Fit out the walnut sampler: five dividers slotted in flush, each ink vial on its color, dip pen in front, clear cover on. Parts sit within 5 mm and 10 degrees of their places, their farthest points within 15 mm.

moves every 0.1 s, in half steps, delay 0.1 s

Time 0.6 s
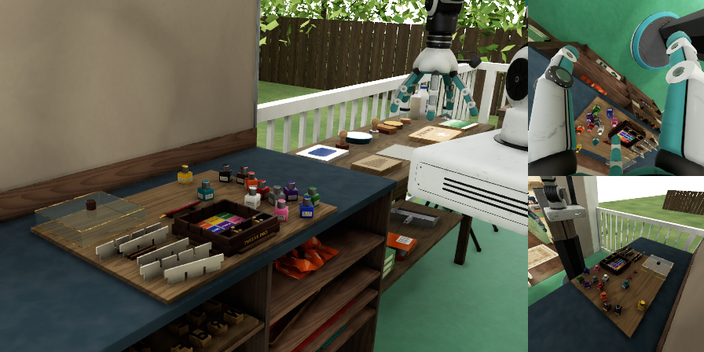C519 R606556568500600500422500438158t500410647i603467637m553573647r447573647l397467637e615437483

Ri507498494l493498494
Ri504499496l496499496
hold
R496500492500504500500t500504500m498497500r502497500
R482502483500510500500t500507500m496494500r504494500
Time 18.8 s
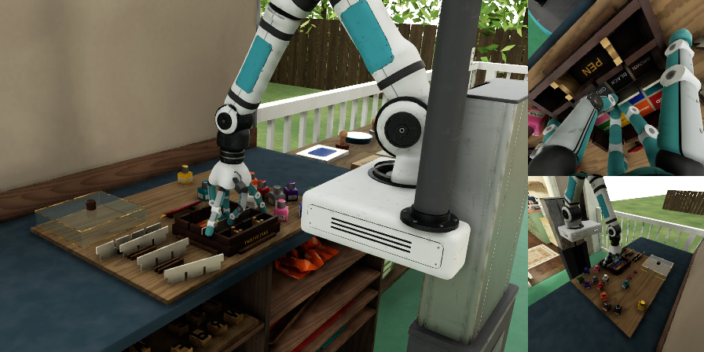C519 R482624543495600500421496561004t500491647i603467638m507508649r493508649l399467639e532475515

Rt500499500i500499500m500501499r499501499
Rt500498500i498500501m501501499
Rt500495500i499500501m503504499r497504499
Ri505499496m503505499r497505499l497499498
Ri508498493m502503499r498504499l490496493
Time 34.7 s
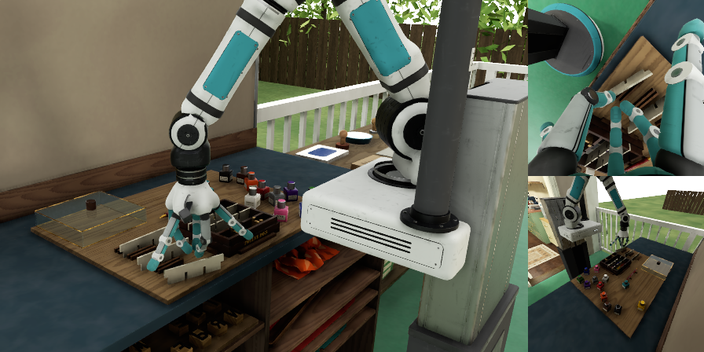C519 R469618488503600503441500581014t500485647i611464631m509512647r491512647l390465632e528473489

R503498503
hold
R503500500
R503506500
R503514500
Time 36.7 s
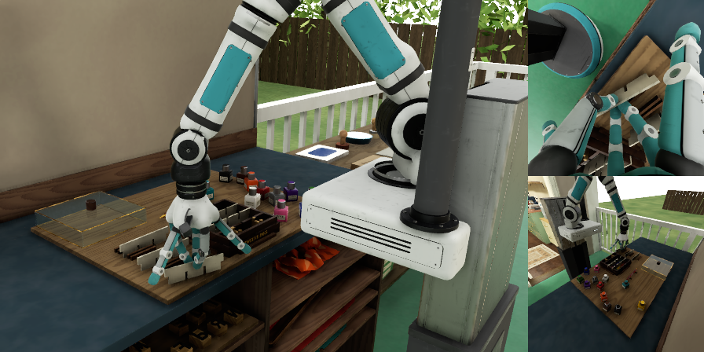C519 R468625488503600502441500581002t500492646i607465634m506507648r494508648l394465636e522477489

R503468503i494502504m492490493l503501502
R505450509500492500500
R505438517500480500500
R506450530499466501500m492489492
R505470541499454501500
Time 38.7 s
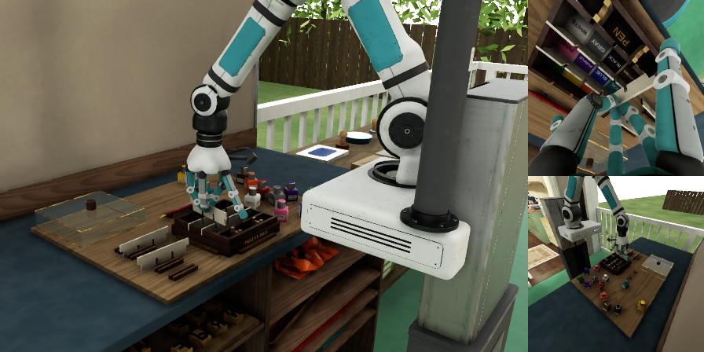C519 R471611534497600502429499430002t500493646i595469643m506507648r494508647l403468642e534472507

R504516510503488500500
R503510503
hold
R503500500500500500500
hold
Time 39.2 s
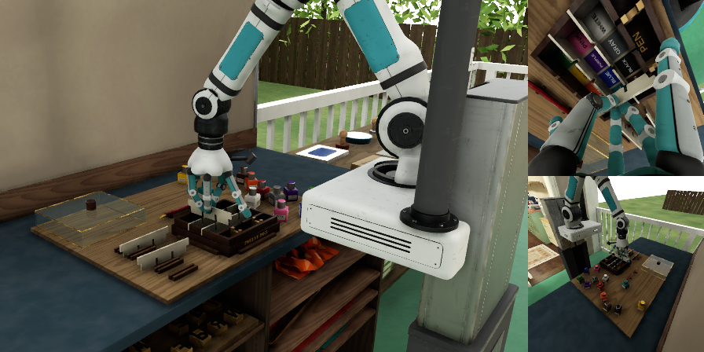C519 R471614537497600503438500421002t500493646i595469643m506507648r494508647l401468641e532473509

hold
hold
R504498502497500503500
R503498503494500505500
R503498503493502507500
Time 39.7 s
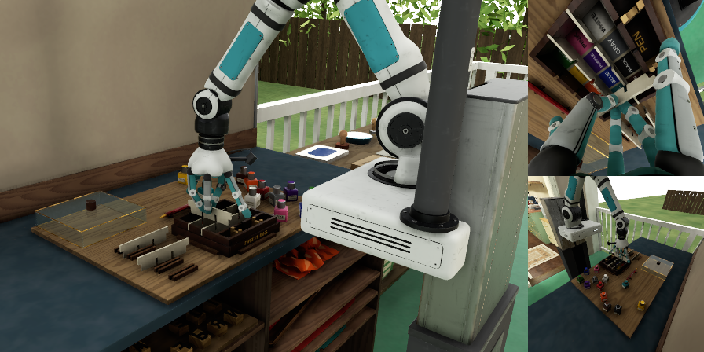C519 R471614537496600501438498421002t500493646i595469643m506507648r494508647l401468641e532473509

R504500502494502505500
R504500502494502505500
R503500500494502505500
R503504500
R503508500499500501500
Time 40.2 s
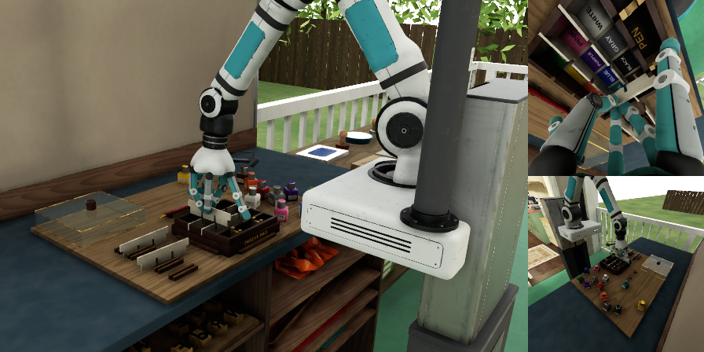C519 R471615537491600495437491423002t500493646i595469643m506507648r494508647l401468641e534473511

R503510500
R503510500
hold
R503500500t500511494m492491494r509492493
hold
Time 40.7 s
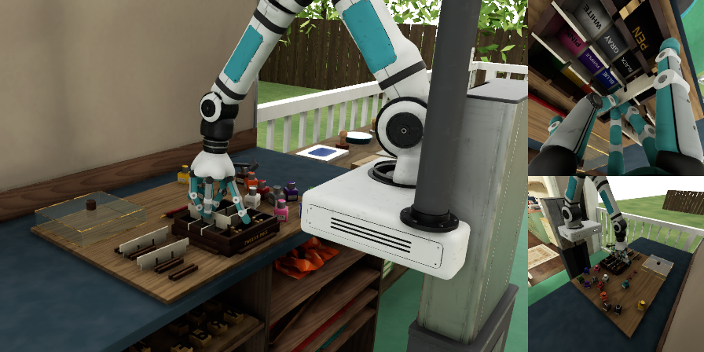C519 R471617537491599495437491423002t500493646i595469643m506507648r494508647l401468641e532474512

hold
R504500502499502501500
R503502503497502503500
R504508502
R503512500
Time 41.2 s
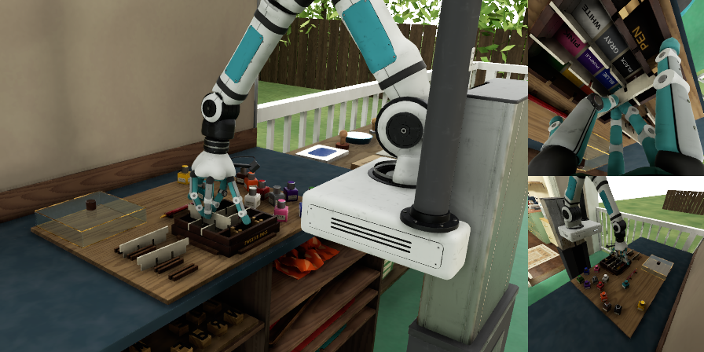C519 R471617538490599494437489423002t500493646i595469643m506508649r494509648l401468641e532474512

R503514500
R503514500
hold
hold
hold
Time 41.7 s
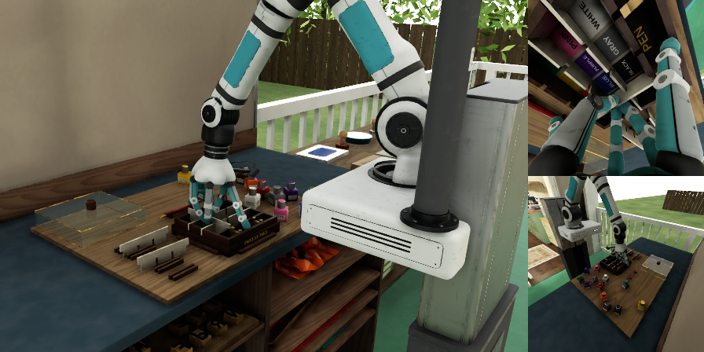C519 R471620537491599494437489423002t500494646i595469643m506508649r494509648l401468641e530476514

R504504502497500503500
R504506504496500504500
R504510504
R504514502
R506520500501500504500
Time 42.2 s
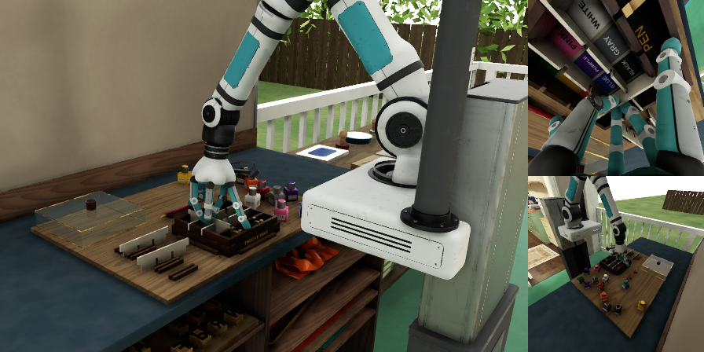C519 R471621538491599491437487424002t500494646i596470643m506508649r495509648l401468641e529476515

R506524500t500509494m491488491r506490493
R507528499
R506530497
R507530496
R507526496
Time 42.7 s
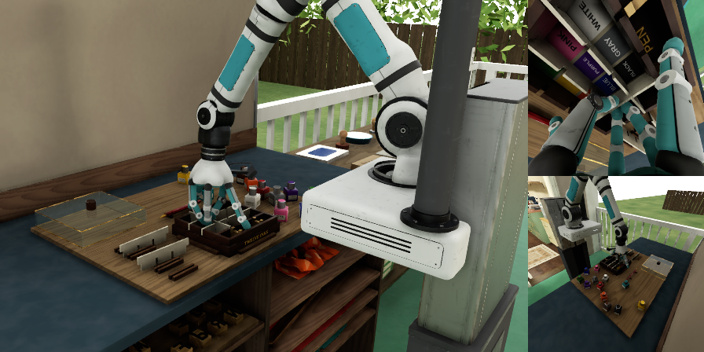C519 R471623539495599490436489424003t500494645i598471642m508509649r496509647l401468641e527478516

hold
hold
R507526493
R507530493
R507534493
R507536493
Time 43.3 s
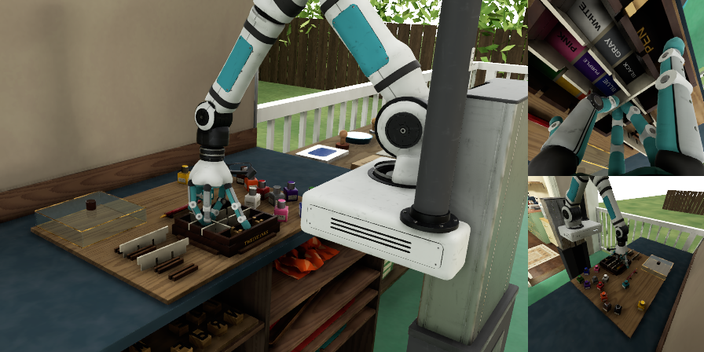C519 R471623539497599489436490424003t500495645i598471642m508509649r497510647l401468641e526479517

hold
hold
hold
R512524489
R512516489t500506497i500497500m490490493r502492496
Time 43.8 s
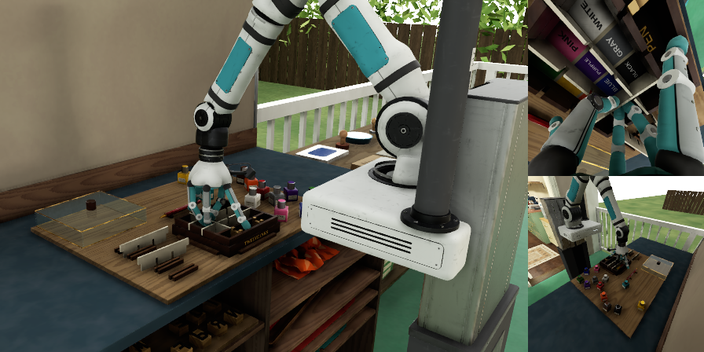C519 R470624539497599490435490424004t500495645i600472640m510509650r499510646l401468641e525480517

R510514491t500502499i501499499m497496498r501497499l499500500
Rt500499500i502500499m501500500r501500500
Rm501500500r501500500
Rt500499500m501500499r500500499
Rt500498500r499500499l501500501
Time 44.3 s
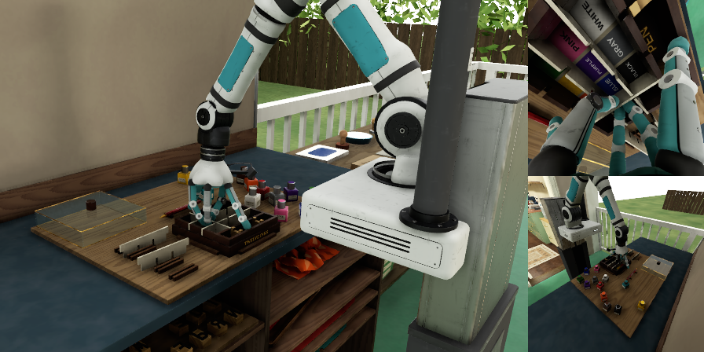C519 R471623540495599490436489424008t500494645i602473640m512512651r499513647l401468641e527479517

Rt500496500i500497500m500501499r497501499l500500501
R511518488t500495501i502495498m500502498r494502499l495498497
Rt500494501i508493493m498501497r493502499l493498495
Ri508492493m497500497r492502500l494498496
Rt500497501i514490486r492502502l490497492
R512516489i514489486m498499499r491502503
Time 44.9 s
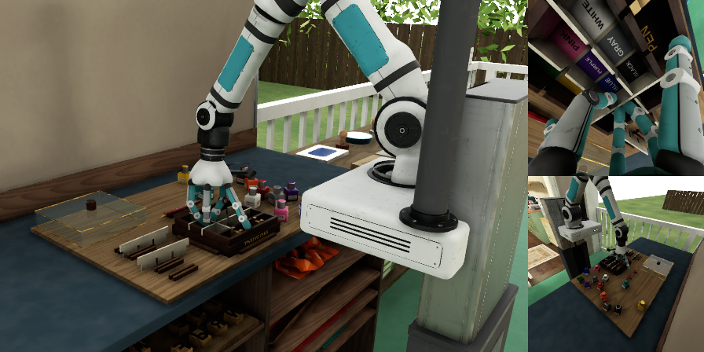C519 R470623539495599490436489424013t500487646i602472639m511513648r497513644l396466637e527479517

R513512488i513489486r490502504l493498494
R513500488i514488486m498499499r489502504
R512486486504496513500i515488484r488502505l497499497
R505476482507484510500i517488482r488502504
R491468478510472508500i511495489m499500500r496500502
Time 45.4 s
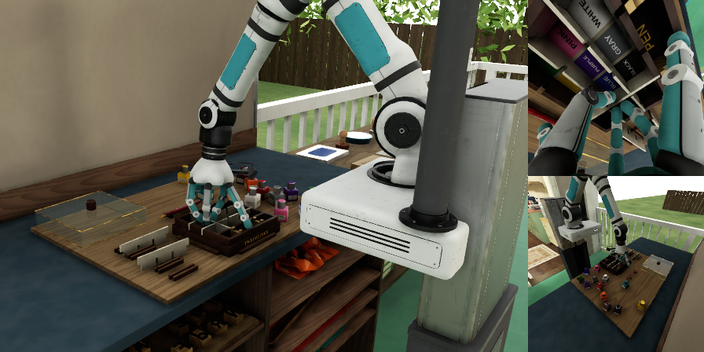C519 R471622538492599490437488424015t500486647i607464634m509512647r489513646l388464630e529477515

R479478468510458502500i500502500r504498499l498499498
R472492458510446499500i497505504r507498499
R471498453510440496500r506498499
R473498452510440496500l499500499
R473496452509440495500
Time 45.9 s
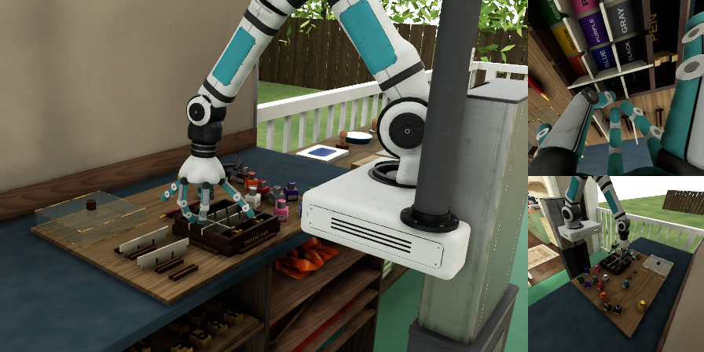C519 R465617528495600496475495403014t500486647i614463628m508512647r490512647l387463629e528475508

R473496452507438493500
R473498452507438493500i500500501
R473498452506440492500l498499498
R473496452505440490500
R473498452505440490500
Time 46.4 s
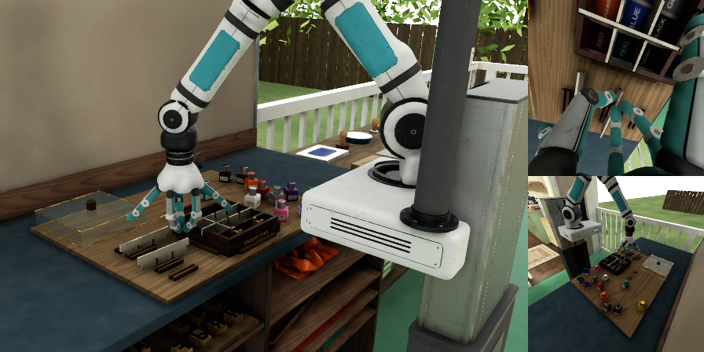C519 R457617515502600503533502406013t500486647i614463628m508512647r491512647l389464631e522478500

R474498456503444492500l499500499
R479498462502452490500
R487502474502468493500
R494506487500484497500
R500504497500494500500l498499498
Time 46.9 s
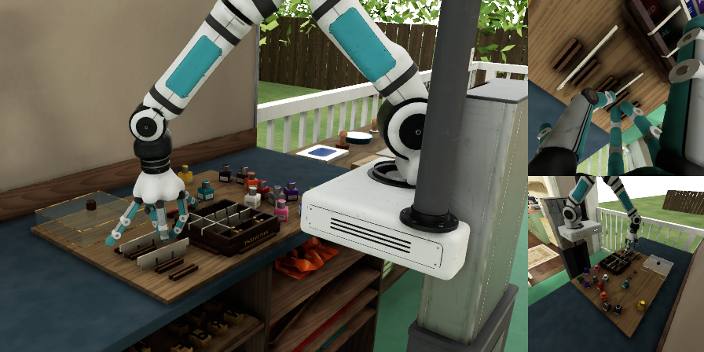C519 R450617504508599509573500432013t500486647i613463629m508512647r491512647l388464630e516482494

R503500500
hold
Rl499500499
R501500501
R501506501
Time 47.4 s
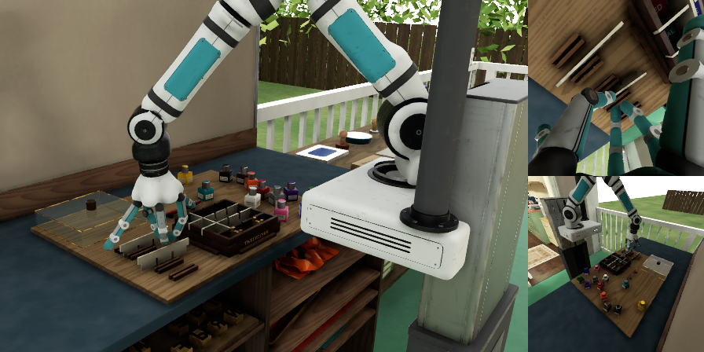C519 R450618503508599509575500434013t500486647i613463629m508512647r491512647l387463629e516482494

R503514500
R503520500
R503526500
R503522500
R503516500t500502500m499499500r502498500
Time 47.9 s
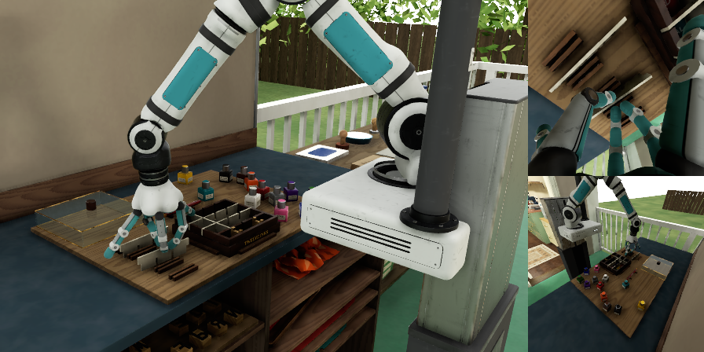C519 R450623503508599509575500434013t500486647i613463629m508512647r491512647l387464629e513485494

R503508500t500505500m497496500r504496500
Rr504495500
Rt500505500m497496500r504495499
Rt500505500m496495500r505494502
Rt500500499m495494502r503496501
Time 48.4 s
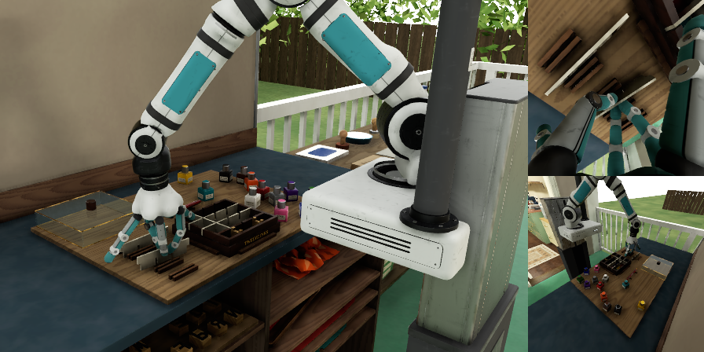C519 R450625503508599509575500434005t500491647i613463629m507509648r494508648l387464629e512486494

Rt500503498m496496499r503496496l501500500
Rt500507495i498501502m495494493r506492491l503501503
Rt500512493i495502505m493492490r508491489l506502505
Rt500512493i494502506m493492491r509490490l506502505
R503496500i494502505r508490492l506502505
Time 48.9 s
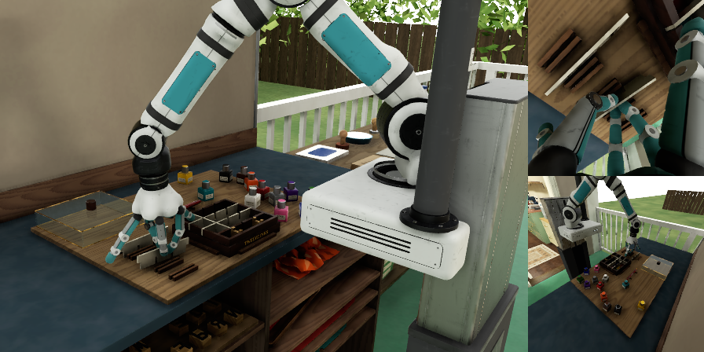C519 R450625503508599509575500434002t500493646i611464631m506508648r494507648l391465632e512486494

R503482500t500509495i492502506r508489492l506502505
R506466503499502501500i494502505l506502505
R513446515499510501500i497501502l506502504
R521434529499524501500l506502504
R534450547499540501500l507502504
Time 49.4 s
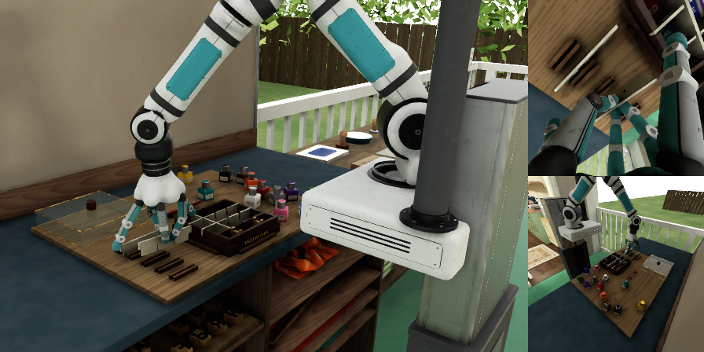C519 R451616505508599508571500429002t500493646i600468640m506508647r494508648l400468639e516482495

R545474562499552501500i497501502l507502504
R549490572500558503500
R550496573500562503500i496501502l505502503
R553498574499562501500
R553498574499562499500
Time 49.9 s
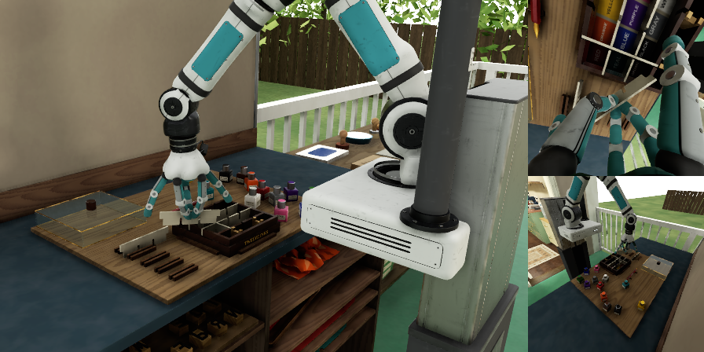C519 R463611523508600502525500403002t500493646i596469642m506508647r494508648l408470644e526475502

R553498574499562499500i497501502l502500501
R552498572500562497500i496501502r508490492l501500500
R552498572500562497500
R552498572500560497500
R548498565500554497500t500509495i498501501l501500500
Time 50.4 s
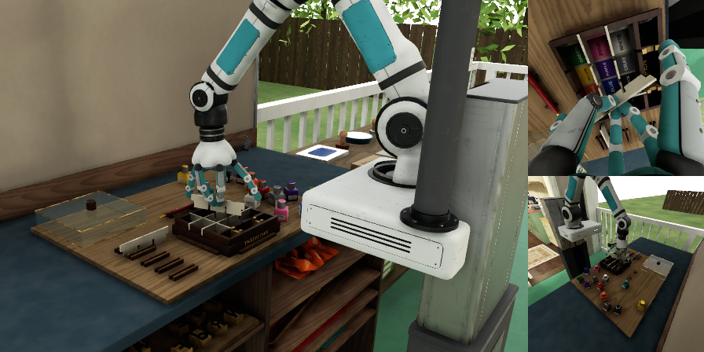C519 R477611544509599495465499406002t500493646i592470644m506508647r494508648l410471645e532474512

R538500554500546497500
R527510535500530497500
R515518516500514497500
R505512506
R503502503
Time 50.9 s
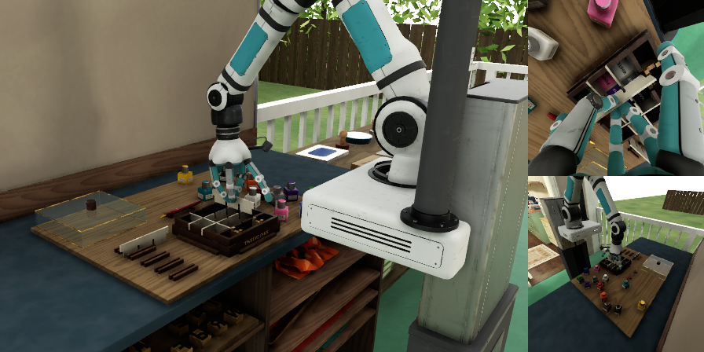C519 R485614554510599492439499421002t500493646i591471645m506508647r494508648l411471645e534475519

hold
hold
hold
R503500500499502501500
R503502503494502503500
R504502504493500504500
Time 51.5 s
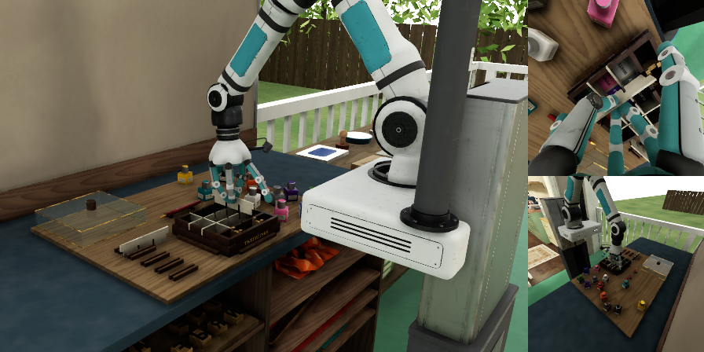C519 R485614554509599491438499421002t500493646i591471645m506508647r494508648l411471645e534476520

R503502503493500504500
R504506502494500503500
R503510500
R503510500
R501508499
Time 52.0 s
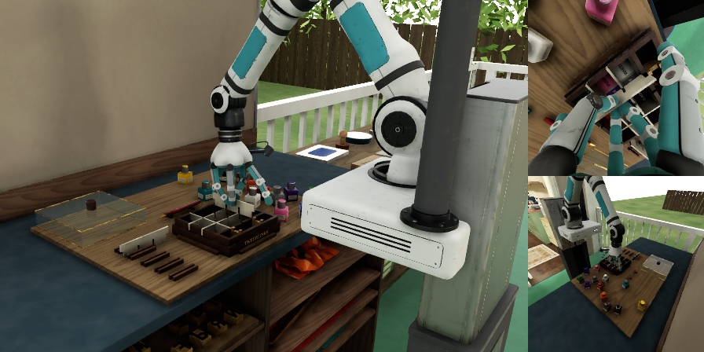C519 R485616555507599486438494422002t500493646i591471645m506508647r494508648l411471645e533477522

R503506500
R503502500t500510494i499500500m492491493r508490493
hold
hold
R503500500
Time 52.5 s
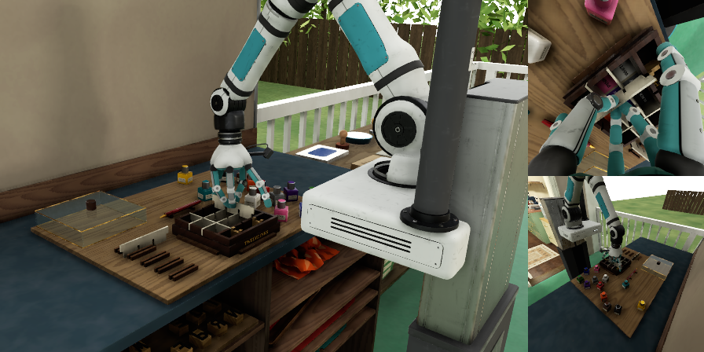C519 R485617555507599486438494422002t500493645i589471645m506508647r494508648l411471645e532478523

R503502500501502501500
R503508500
R503512500
R503514500
R503512500
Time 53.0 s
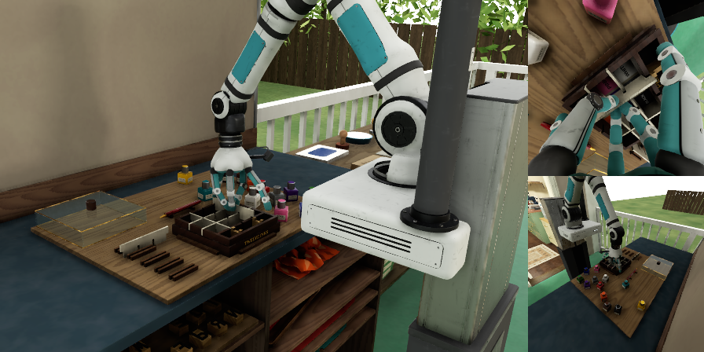C519 R485620555506599487438494422002t500494645i589471645m506509647r494508648l411471645e532478523

R503508500
Rr508491494
hold
hold
R499500499497498497500t500509495r508490493
R497500497496496496500
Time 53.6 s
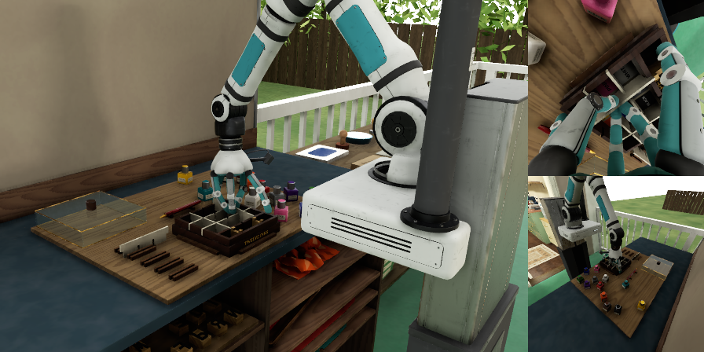C519 R485621555506599487438494422002t500494645i589471645m506509648r494509648l411471645e531479524

R499500496496496496500
R500498497499498499500
hold
hold
R503498500
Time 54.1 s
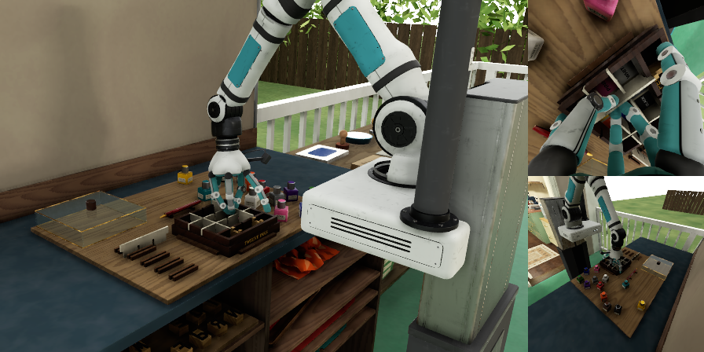C519 R484621554509598485439494421002t500493646i589471645m506509648r494508648l411471645e529480525

R504500502
hold
R504498502
hold
hold
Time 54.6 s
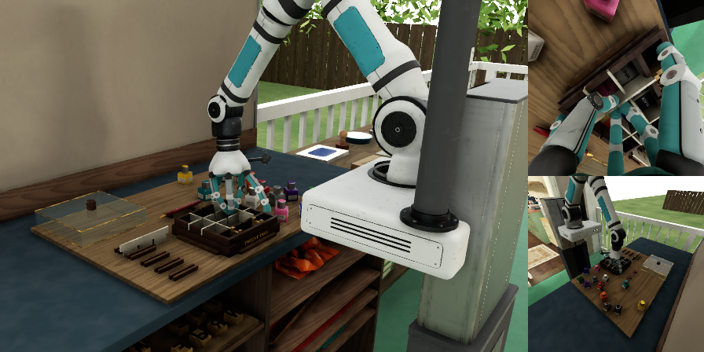C519 R484622554509598485439494421002t500494646i589471645m506509648r494508648l411471645e529481525

hold
R503502500497502503500
R504506502494502505500
R504510502494502505500
R503514500t500509494r508491493
R503516500
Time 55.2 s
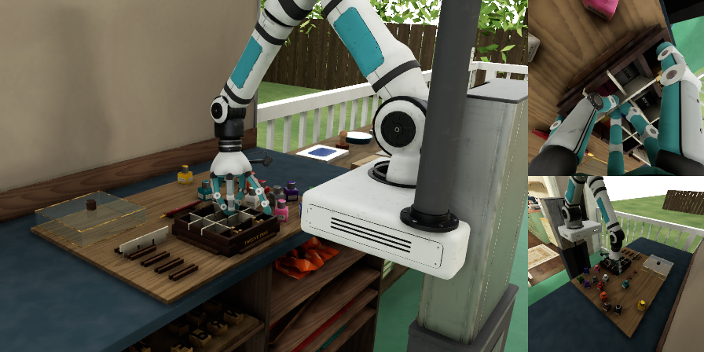C519 R484623555506598482439489422002t500494646i589471645m506509648r494508648l411471645e529481526

R503514500m492491493r507492494
R503514500
Rm493490493r507489492
hold
hold
R503510500
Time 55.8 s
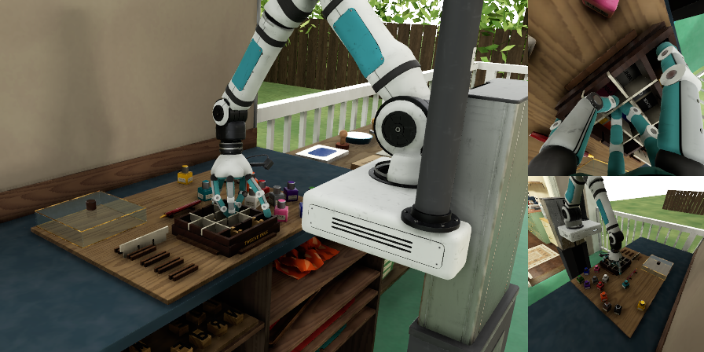C519 R484624555505598481439488422002t500494645i589471645m507509647r495508648l411471645e529482527

R503508500t500506497m494493495r505492495
Rt500502499m498497499r502497499
R501506499t500499500m501500500r500501500
hold
Rm500501499r499501499
Rt500499499m499501499r498501500
Rt500497499m500503499r496503500
Rt500496500r494505501
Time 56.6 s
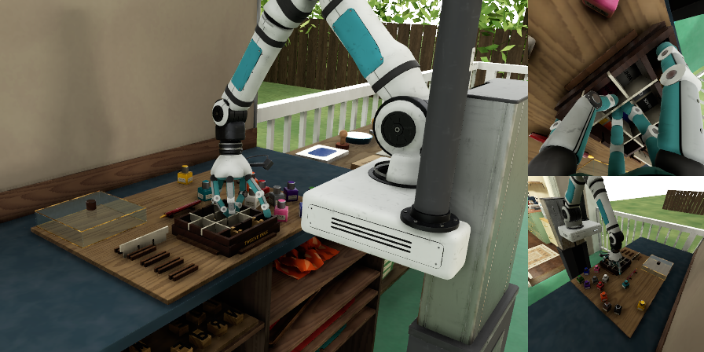C519 R484625555505598481439489422005t500492645i589471645m509510648r496509647l411471645e529482527

R503504500
Rt500499501r493506502
Rm501502501r492506502
R500502500t500501500r491506503
R500498500m502502501
R499486499r490506504
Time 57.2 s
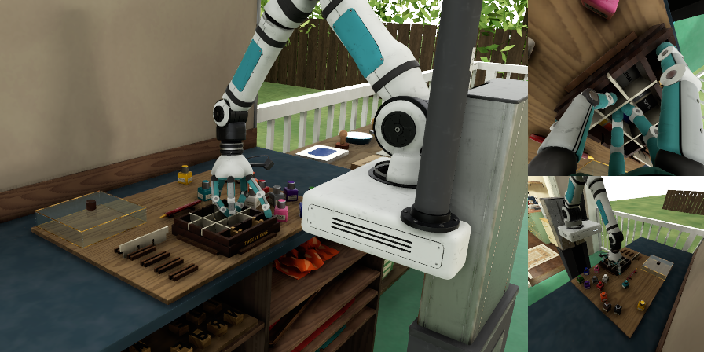C519 R485625555506598481439488422009t500489645i589471645m508512646r496511645l411471645e529482527

R497474497m503502502r491506504
R493466493503492500500m502501501r493504503
R484464485503482503500m501500500r498501501
R467476473504468504500t500498500i511496494m499499499r504497498l489496494
R452492462505456506500t500497501i513496492m498499499r505495498l487496492
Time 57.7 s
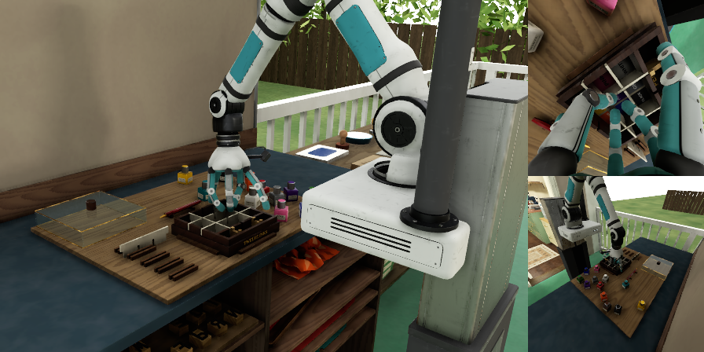C519 R482618553506598483444489418018t500489645i589471645m511513648r486517649l411471645e531479523

R444498456505448506500i513496492m498499499r505496498l483495490
R443498452505444506500i513496491l485496490
R443498452505442506500r502498499l489497492
R443498452505442506500i508497493r501499499l494498495
R443498452504444504500i504499496
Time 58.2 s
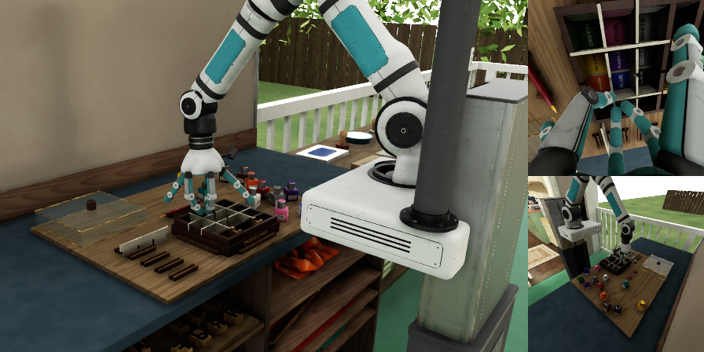C519 R467617541508599492491493401014t500486646i608465633m509512647r491513647l390465632e524480515

R443496452506444503500
R442498453507444502500i502499498l498499498
R442498453506444500500t500499500i502499498
R442498453504442499500
R444498453504444499500i504499496
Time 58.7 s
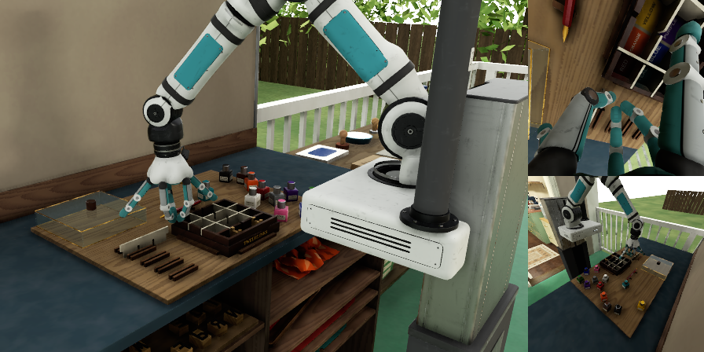C519 R450617528508600502545498411013t500486646i609464633m509512647r492512646l388464630e516484507

R451496458504452499500
R461496465504460499500
R476502479503474500500
R489506491500486500500
R499506499
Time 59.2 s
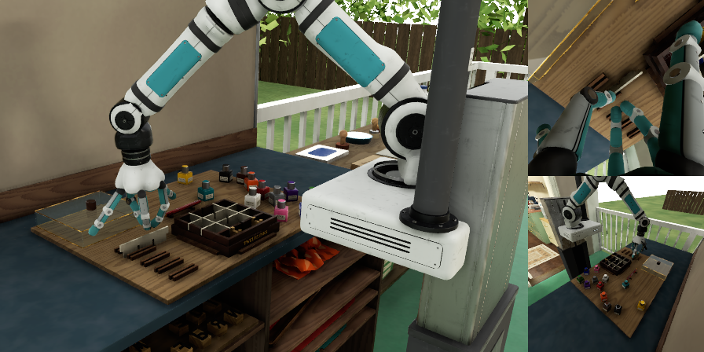C519 R437617517508599509577500437014t500485646i609464633m509512647r492512646l387463629e509489500

hold
hold
R503496500
R503498500
R503506500
R503514500
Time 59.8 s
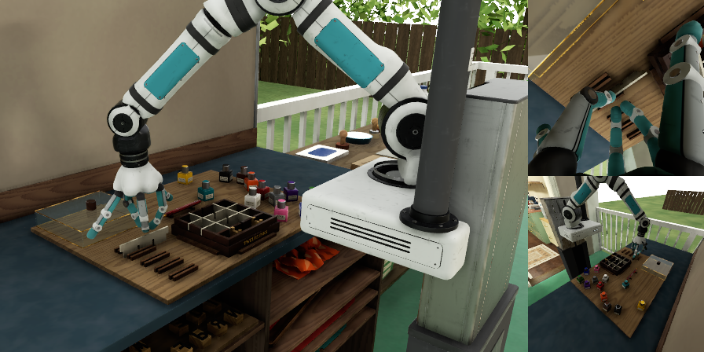C519 R436618517508599509579500439014t500485646i609464633m509512647r492512646l387463629e509489500

R501520501
R501522501
R504522502
R503516500t500501500m499499500r501499500
R503506500t500504500m497496500r502496500
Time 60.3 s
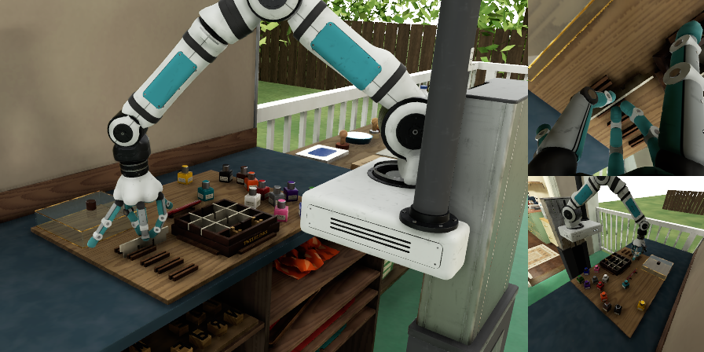C519 R436624517508599509579500439014t500485646i609464633m509512647r492512646l387463629e506492501

R503500500
Rt500504500m497496500r503496500
Rt500504501m497495500r504496500
Rt500504500m496495501r504495501
Rt500501499m495494501r505495501
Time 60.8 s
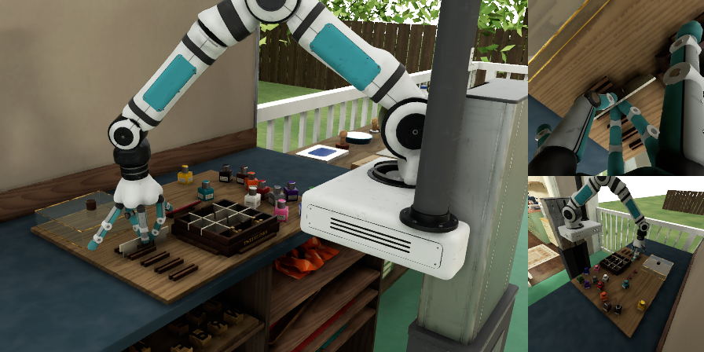C519 R436625517508599509579500439005t500490647i609464633m507508648r493508647l387463629e506493501

Rt500504497i503499497m496496496r504496496l501500501
Rt500508494i500501500m494493492r506493492l504501504
Rt500512493i497501503m492492490r507492491l507502507
R503496500t500510494i495502504l507503506
R503484500t500510495i495501504m492490493r508491493l507503506
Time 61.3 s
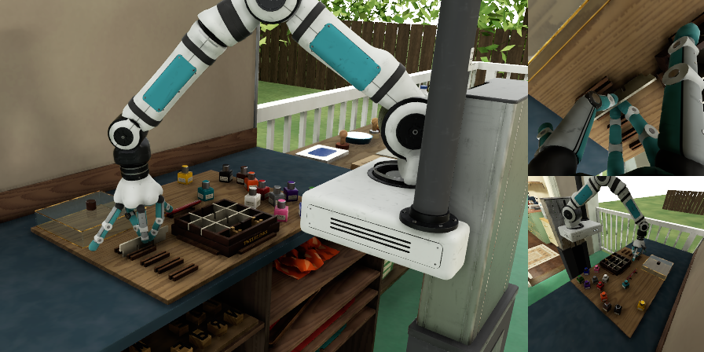C519 R436625517508599509579500439002t500492646i607466635m506507648r494507647l390464632e506493501

R504468502500502500500i495501503l506502505
R511448506501508501500i495501504
R519436512500518503500
R533448522499532501500i495502503r508490493l501500501
R544468528499544501500i498501501
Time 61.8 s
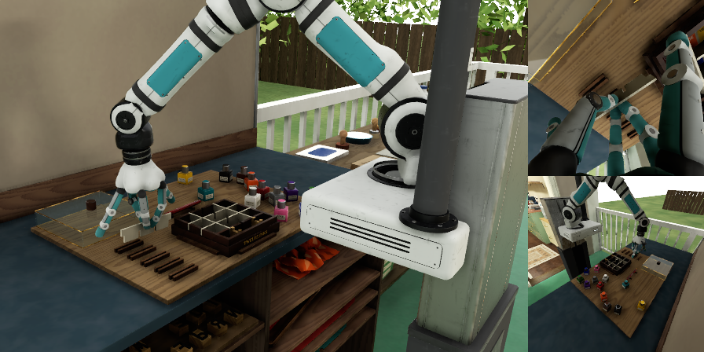C519 R438615519507599509574501433002t500492646i600467640m506507648r494507647l399467639e511487501

R551486532497552503500
R555494537497558503500i497501501
R556498538499558501500
R555498537500558500500i495502503
R556498535499558499500i495502503
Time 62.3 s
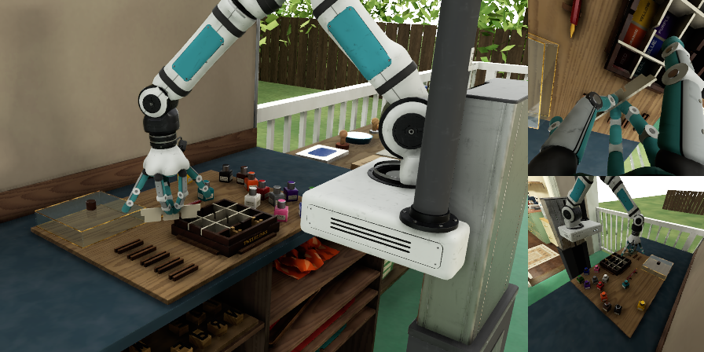C519 R451611528508600503533500406002t500492646i595469642m506507648r494507648l401468641e520480506

R556498535499558499500
R556498538499558499500
R555498537500558497500
R555498537500556497500
R555498537500554497500
